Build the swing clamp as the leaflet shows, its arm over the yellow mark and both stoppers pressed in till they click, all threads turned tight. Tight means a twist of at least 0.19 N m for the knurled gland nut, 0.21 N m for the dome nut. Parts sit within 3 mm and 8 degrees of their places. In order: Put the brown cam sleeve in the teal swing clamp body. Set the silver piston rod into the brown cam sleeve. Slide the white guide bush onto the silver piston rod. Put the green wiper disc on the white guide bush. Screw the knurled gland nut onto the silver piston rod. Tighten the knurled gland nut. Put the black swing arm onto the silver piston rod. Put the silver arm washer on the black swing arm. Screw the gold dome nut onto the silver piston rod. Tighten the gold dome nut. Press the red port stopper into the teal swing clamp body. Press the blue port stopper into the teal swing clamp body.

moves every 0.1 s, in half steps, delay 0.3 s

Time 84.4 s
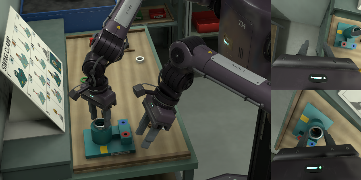C536 R469729521500600500425500566050e506638583 L502709475456589488474500596046e586652435

R518448582499520510500 L495502525500504500500e483490508
R519470592500524512500 L488506544500506500500e470478516
R519488592498528514500 L479510568500512500500e455466526
R517496591498532514500 L474516588500518500500e446454536
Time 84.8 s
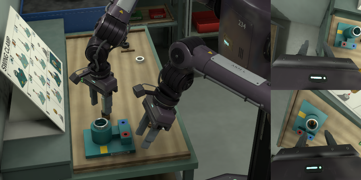C536 R471718528496600501431497572056e506630594 L502709475456589488474500596046e586652435

R517502591496534515500 L470518599500522502500e442452545
R519508594496532517500 L470518601500524502500e438472547
R522512600494532517500 L470518603501526504500e438494545
R522516602494532515500 L470520605503528504500e438514545
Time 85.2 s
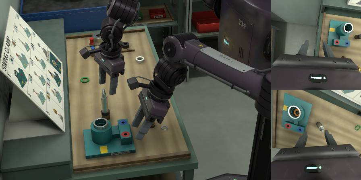C536 R475714550484599501451491587056e507626621 L497712491455589493485500599046e574641443

R521520604494530515500 L470520603503530504500e442522545
R521522604494526515500 L470518603501530504500e444522548
R523522604494524513500 L470518603501528506500e445516556
R525524604493522511500 L471518599501524506500
